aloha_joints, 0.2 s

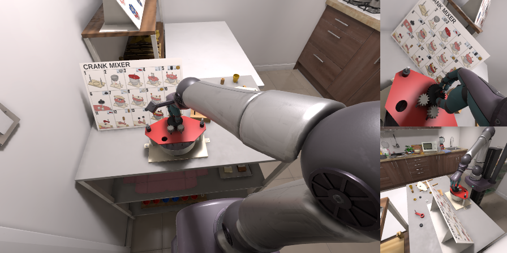R joints -12 -2 8 119 -5 24 7, 453 154 153, 3 0 -100, 96 29 3, 26, tips 15 25 124, 24 67 126, 6 67 125, -10 40 60, -22 39 55. Torso joints 614. Base. Camera 16 146 633, 62 -7 -78, -11 -99 0
[-0.206, -0.027, 0.146, 2.078, -0.083, 0.418, 0.117, 0.27, 0.015, 0.025, 0.124, 0.024, 0.067, 0.126, 0.006, 0.067, 0.125, -0.010, 0.040, 0.060, -0.022, 0.039, 0.055, 0.614, 0.000, 0.000, 0.000]

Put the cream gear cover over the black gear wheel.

[-0.206, -0.044, 0.145, 2.061, -0.072, 0.452, 0.106, 0.26, 0.015, 0.026, 0.124, 0.024, 0.067, 0.126, 0.007, 0.066, 0.125, -0.010, 0.041, 0.062, -0.022, 0.039, 0.056, 0.614, 0.000, 0.000, 0.000]
